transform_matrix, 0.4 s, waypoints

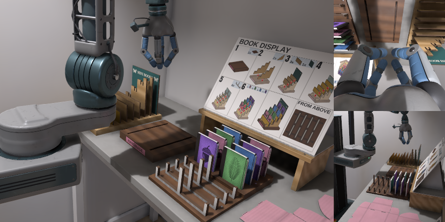R 502 163 288, 14 0 -99, 57 82 8, 21, tips 0 -20 158, 20 0 157, 0 20 157, -20 0 157. Base. Camera 2 -690 492, 50 79 -36, 86 -51 8
matrix: -0.810 0.568 0.144 0.502 0.574 0.819 0.000 0.163 -0.118 0.082 -0.990 0.288; gripper: 0.021; thumb: 0.000 -0.020 0.158; index: 0.020 0.000 0.157; middle: 0.000 0.020 0.157; ring: -0.020 0.000 0.157
base: 0.000 0.000 0.000

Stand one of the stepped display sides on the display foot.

matrix: -0.799 0.563 0.211 0.511 0.581 0.813 0.031 0.301 -0.155 0.147 -0.977 0.236; thumb: 0.000 -0.019 0.158; index: 0.020 0.000 0.158; middle: 0.000 0.020 0.158; ring: -0.020 0.000 0.158
